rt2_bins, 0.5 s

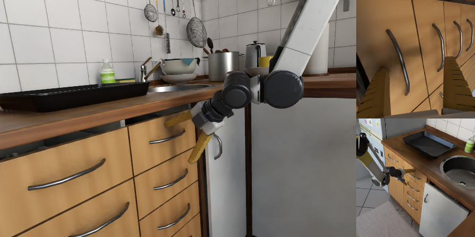R 245 -735 728, 0 -77 -64, 0 64 -77, 109. Camera 794 -275 950, -75 -63 -20, -63 78 -7

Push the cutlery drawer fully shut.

0 128 144 129 133 128 127 2
